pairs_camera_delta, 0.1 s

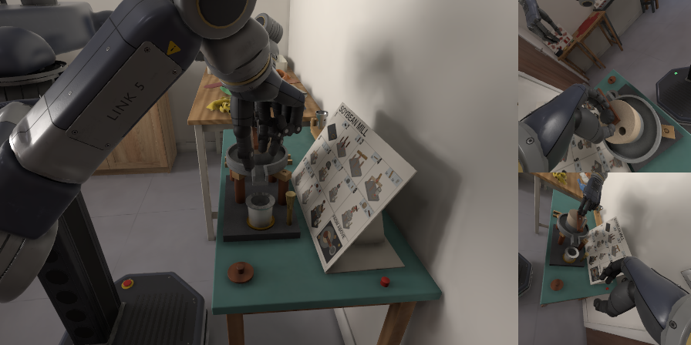R 0 -29 441, 0 86 51, 49 -45 75, 38, tips 15 20 125, 24 73 126, 6 73 125, -10 40 66, -21 39 59. L -6 -148 840, 0 85 52, 11 -52 85, 34, tips 16 -23 124, 22 -73 125, 5 -72 125, -10 -41 57, -22 -41 52. Base. Camera 1301, -1 -86 -51

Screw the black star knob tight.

R: position x=+0 y=+0 z=+0 grip=+1 thumb thumb_x=+0 thumb_y=-1 thumb_z=+0 ring ring_x=+0 ring_y=+0 ring_z=+0 little little_x=-1 little_y=+0 little_z=-1 | L: position x=-1 y=-1 z=+0 rotation rx=-0.3 ry=-22.2 rz=-13.6 grip=+3 thumb thumb_x=-1 thumb_y=+3 thumb_z=+0 index index_x=+1 index_y=-1 index_z=+0 middle middle_x=+1 middle_y=+0 middle_z=+0 ring ring_x=+0 ring_y=+1 ring_z=+6 little little_x=+1 little_y=+2 little_z=+6 | base forward=+0 left=+0 turn_left=+0.0
